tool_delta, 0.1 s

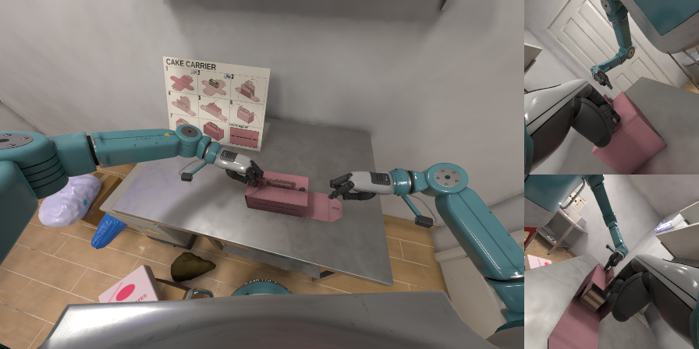R 197 429 235, -52 85 10, -83 -53 16, 0, tips 21 44 80, 17 48 124, 6 44 75. L -21 446 285, 49 86 -13, -84 50 22, 0, tips 21 -44 80, 18 -44 123, 6 -44 75. Base. Head -2 54. Camera 543, 0 81 58, 100 0 0

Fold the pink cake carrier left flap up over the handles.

R500546519499500500500t500500500i500500500m500500500 L500504504499500500500t500499500i501505498m500500500 B500500500
